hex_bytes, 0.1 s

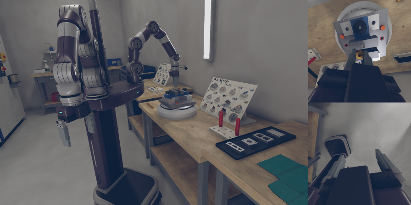R -284 282 549, 0 100 0, -48 0 -88, 94. L 156 298 1362, 1 100 -1, 1 1 100, 24. Base. Camera 537, -2 30 95, 100 6 0

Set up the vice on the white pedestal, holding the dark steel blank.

80080080080080080000083C8308107FA80B736FFE800800800
